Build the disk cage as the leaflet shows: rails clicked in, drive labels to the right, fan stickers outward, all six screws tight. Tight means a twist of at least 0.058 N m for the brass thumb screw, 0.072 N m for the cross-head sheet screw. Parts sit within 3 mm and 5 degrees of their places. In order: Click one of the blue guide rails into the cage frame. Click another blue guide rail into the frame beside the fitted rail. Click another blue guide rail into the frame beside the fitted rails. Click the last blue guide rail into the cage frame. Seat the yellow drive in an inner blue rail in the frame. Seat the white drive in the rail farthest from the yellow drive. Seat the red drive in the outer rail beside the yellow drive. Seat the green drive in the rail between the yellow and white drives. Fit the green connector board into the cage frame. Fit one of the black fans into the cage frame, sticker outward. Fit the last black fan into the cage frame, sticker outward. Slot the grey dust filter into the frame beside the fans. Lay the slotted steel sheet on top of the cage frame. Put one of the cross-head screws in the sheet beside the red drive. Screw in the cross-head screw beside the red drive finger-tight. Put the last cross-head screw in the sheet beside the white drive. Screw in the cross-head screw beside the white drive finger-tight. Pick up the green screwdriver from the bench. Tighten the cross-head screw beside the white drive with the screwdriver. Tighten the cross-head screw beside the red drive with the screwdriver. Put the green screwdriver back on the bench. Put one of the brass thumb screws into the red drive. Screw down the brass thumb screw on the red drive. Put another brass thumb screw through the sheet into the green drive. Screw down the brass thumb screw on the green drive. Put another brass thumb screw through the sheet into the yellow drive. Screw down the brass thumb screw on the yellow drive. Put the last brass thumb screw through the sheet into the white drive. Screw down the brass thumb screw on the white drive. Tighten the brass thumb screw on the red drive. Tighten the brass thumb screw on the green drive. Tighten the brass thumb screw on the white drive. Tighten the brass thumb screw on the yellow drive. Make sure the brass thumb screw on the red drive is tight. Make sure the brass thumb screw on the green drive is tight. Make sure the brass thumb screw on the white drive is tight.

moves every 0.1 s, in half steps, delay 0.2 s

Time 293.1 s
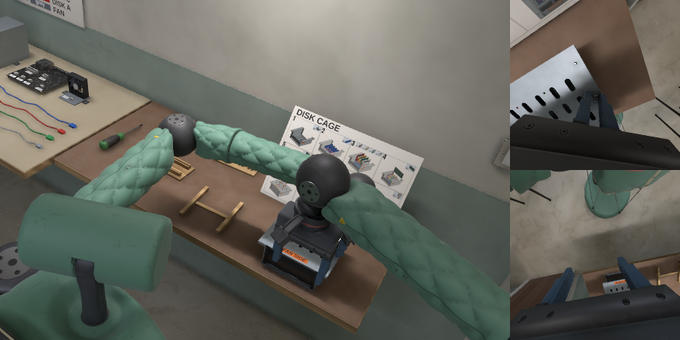C537 R547674404500600500414500552080e636652323 L591737476500600500549500413015e475688526

L497498496500392500500
L497498496500392500500
L500496498500392500500e507494495
L500496498500392500500e509486493
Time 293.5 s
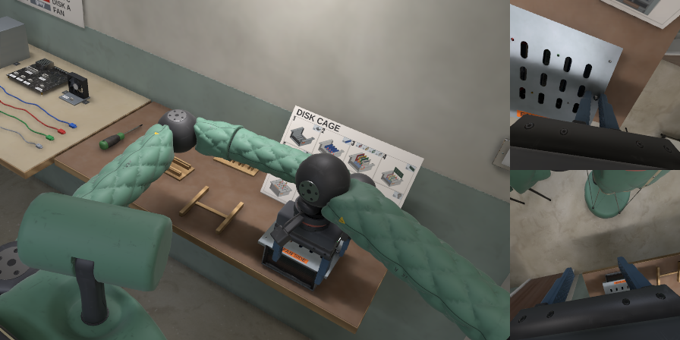C537 R547674404500600500414500552080e636652323 L591737476500600500598500478015e475685525

L498496498500392500500
L498498500500390498500e505488495
L498496502500390498500
L498496500500392500500e509488493
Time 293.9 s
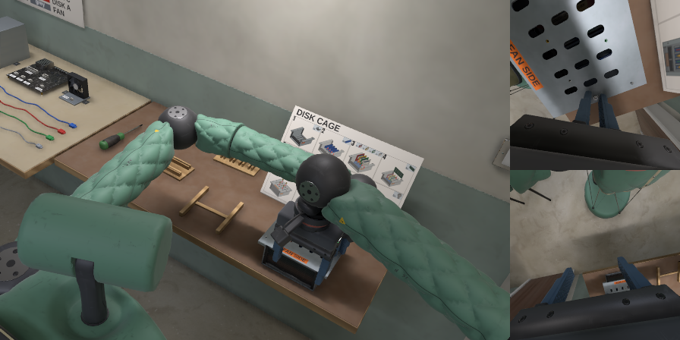C537 R547674404500600500414500552080e636652323 L591737476500600500582500558015e474680524

L498498500500392500500
L498496500500394500500e505484493
L498496500500394500500
L498496500500390500500e509482491
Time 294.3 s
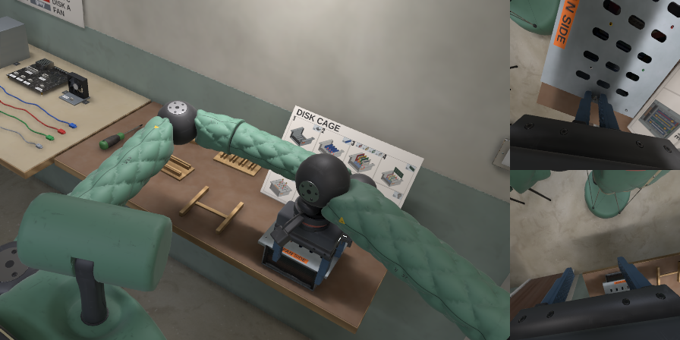C537 R547674404500600500414500552080e636652323 L591737476500600501513499599015e474676523

L498498500500390500500
L496496501500390500500e507482491
L496496501500394498500
L496496501500390498500e505478491
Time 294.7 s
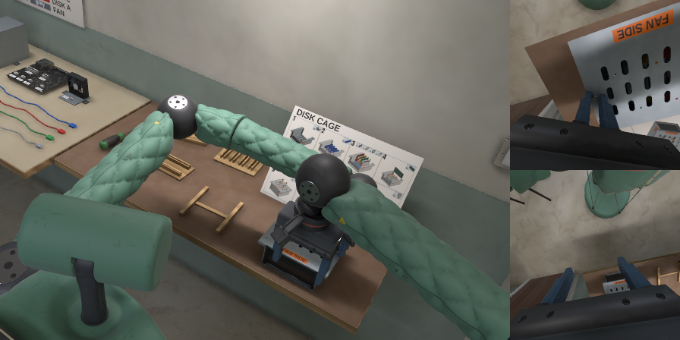C537 R547674404500600500414500552080e636652323 L591737476499600500435499576015e474670522

L496496501500392500500
L496498499500392500500e508476487
L496496499500390500500
L496498501500400500500
